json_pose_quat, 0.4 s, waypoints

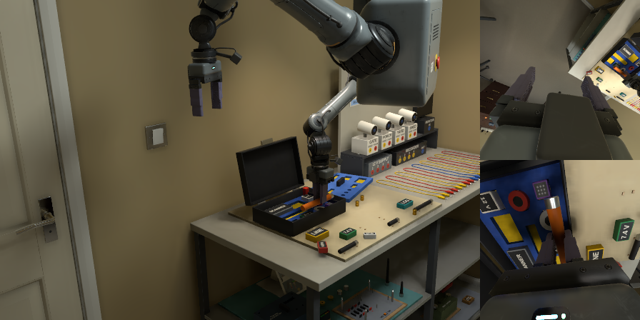R 302 -251 100, 0 0 -100, -93 37 0, 21. L 448 291 545, 0 0 -100, 0 -100 0, 94. Base. Camera -228 1445 803, 43 -85 -29, -90 -44 -4
{"right": {"position": [0.302, -0.251, 0.100], "rotation": [0.001, 0.559, -0.829, 0.000], "gripper": 0.021}, "left": {"position": [0.448, 0.291, 0.545], "rotation": [0.000, -1.000, 0.000, 0.000], "gripper": 0.094}, "base": [0.000, 0.000, 0.000]}

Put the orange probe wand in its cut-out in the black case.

{"right": {"position": [0.381, -0.230, 0.080], "rotation": [0.000, 0.559, -0.829, 0.001], "gripper": 0.010}}
